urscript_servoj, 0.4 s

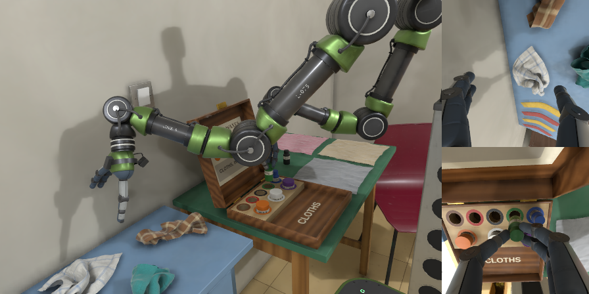R joints -41 14 102 34 -92 129, 413 145 902, 0 0 -100, 18 -98 0, 13, tips 0 -16 145, 12 15 146, -12 14 147. L joints 41 37 77 -30 -115 -46, 532 686 973, 33 34 -88, -94 6 -33, 126, tips 0 75 145, 12 -74 147, -12 -74 147. Torso joints 625. Base. Camera -220 948 1357, 69 -63 -34, -70 -71 -10
servoj([-0.7084, 0.2449, 1.7751, 0.5872, -1.6114, 2.2487]) # right
rq_move(228) # right
set_thumb([0.000, -0.016, 0.145]) # right
set_index([0.012, 0.015, 0.146]) # right
set_middle([-0.012, 0.014, 0.147]) # right
servoj([0.7134, 0.6441, 1.3459, -0.5279, -2.0024, -0.8114]) # left
rq_move(0) # left
set_thumb([0.000, 0.075, 0.145]) # left
set_index([0.012, -0.074, 0.147]) # left
set_middle([-0.012, -0.074, 0.147]) # left
set_torso([0.625])
set_base([0.000, 0.000, 0.0000])

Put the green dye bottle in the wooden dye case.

servoj([-0.7059, 0.2379, 1.7311, 0.5879, -1.5678, 2.2175]) # right
rq_move(255) # right
set_thumb([0.000, -0.005, 0.141]) # right
set_index([0.012, 0.006, 0.143]) # right
set_middle([-0.012, 0.005, 0.143]) # right
